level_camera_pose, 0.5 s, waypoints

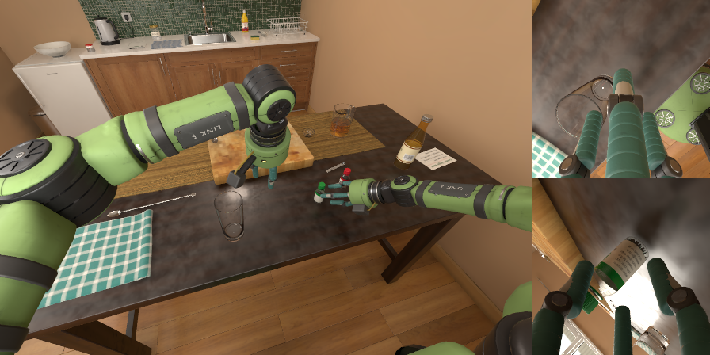R 213 553 491, -62 62 49, 48 79 -38, 49. L 1 356 379, -1 96 28, 99 5 -15, 39. Camera 607, 0 69 72, 100 0 0
R553638373438562549548579462049 L500589345499596528599505485039

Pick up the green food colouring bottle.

R549642376438562549548579462049 L500589345499596528599505486039
